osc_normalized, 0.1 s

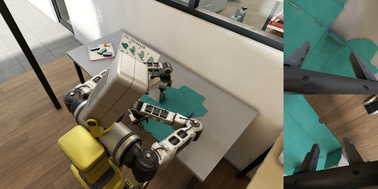R 301 16 884, 22 0 -98, -88 44 -20, 50. L 575 68 902, 0 0 -100, 94 35 0, 86. Base. Camera -140 -371 1791, 50 45 -74, 67 -74 0

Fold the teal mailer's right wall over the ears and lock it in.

[-0.025, 0.068, -0.040, -0.042, -0.039, 0.106, 0.09, 0.015, 0.009, -0.017, -0.002, 0.006, -0.102, -0.56, 0.000, 0.000, 0.000]
